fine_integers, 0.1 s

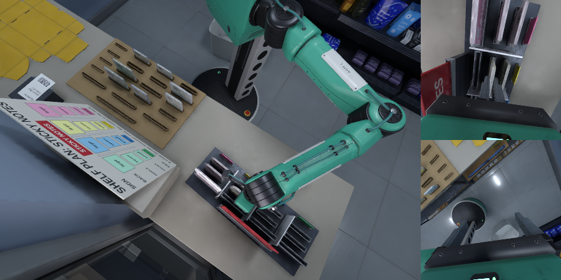R 378 -439 340, 0 0 -100, 0 -100 0, 110. L 427 647 103, 0 0 -100, -94 -33 0, 7. Base. Camera 591 595 795, -23 -24 -94, -86 51 8
37755,-43931,33990,-31370,-16,26,11000,42680,64652,10342,25659,-18112,10,676,0,0,0

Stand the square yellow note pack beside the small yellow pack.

37743,-43948,33986,-31359,-16,27,11000,42627,64676,9805,25659,-18115,10,0,-3,-5,1
